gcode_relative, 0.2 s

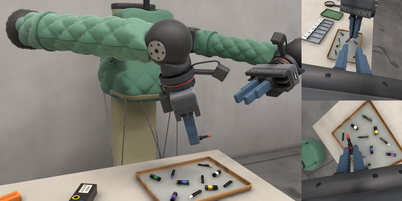R 951 -277 94, -3 32 -95, 90 -40 -16, 8. L 948 -141 167, 8 -90 -42, -99 -5 -9, 18. Camera 1435 -594 311, -89 40 -23, 41 91 0

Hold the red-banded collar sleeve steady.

T1 G91 G1 X-6.1 Y3.5 Z-13.3 A-5.4 B4.3 C-20.1 S0.5
T2 G91 G1 X0.1 Y0.9 Z0.2
